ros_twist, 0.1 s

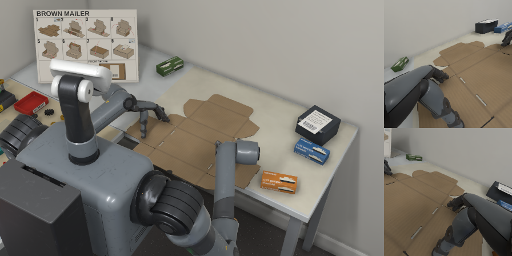R 606 -135 822, 0 35 -94, 100 7 3, 96, tips 17 -13 122, 29 106 123, 6 107 125, -18 106 121. L 622 187 822, -5 -35 -94, -98 21 -3, 96, tips 17 13 122, 29 -106 123, 6 -107 125, -18 -107 121. Base. Camera -506 -553 2035, 66 34 -67, 48 -88 2

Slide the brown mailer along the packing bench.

right_twist: {linear: {x: -0.066, y: 0.006, z: 0.009}, angular: {x: 0.00, y: 0.00, z: 0.00}}
right_gripper: {position: 0.096}
right_thumb: {thumb_x: 0.000, thumb_y: 0.000, thumb_z: 0.000}
right_index: {index_x: 0.000, index_y: 0.000, index_z: 0.000}
right_middle: {middle_x: 0.000, middle_y: 0.000, middle_z: 0.000}
right_ring: {ring_x: 0.000, ring_y: 0.000, ring_z: 0.000}
left_twist: {linear: {x: -0.059, y: 0.002, z: 0.002}, angular: {x: 0.00, y: 0.00, z: 0.00}}
left_gripper: {position: 0.096}
left_thumb: {thumb_x: 0.000, thumb_y: 0.000, thumb_z: 0.000}
left_index: {index_x: 0.000, index_y: 0.000, index_z: 0.000}
left_middle: {middle_x: 0.000, middle_y: 0.000, middle_z: 0.000}
left_ring: {ring_x: 0.000, ring_y: 0.000, ring_z: 0.000}
cmd_vel: {linear: {x: 0.000, y: 0.000}, angular: {z: 0.00}}
